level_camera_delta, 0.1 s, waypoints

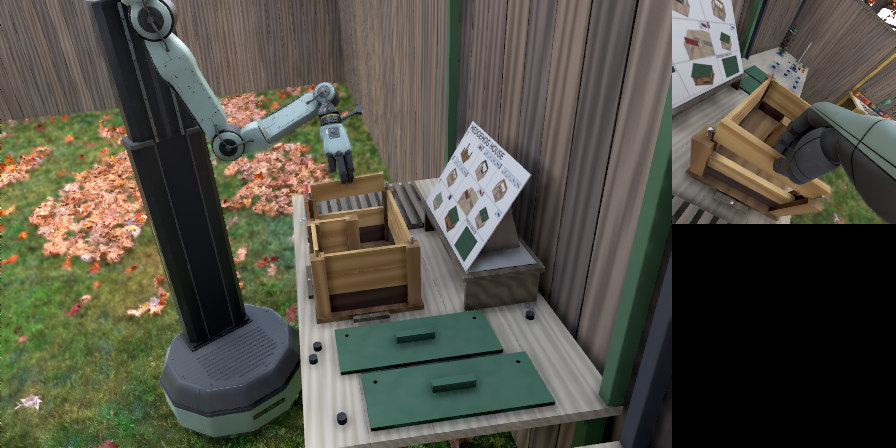R -29 655 1457, 5 100 -4, 8 -4 -100, 6, tips 20 45 148, 30 70 150, 9 70 149, -13 51 67. Base. Camera 897, -5 49 87, 100 9 0

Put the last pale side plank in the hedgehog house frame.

R505515500499500507494t504530487i497485494m499486493r500499501 B500500500
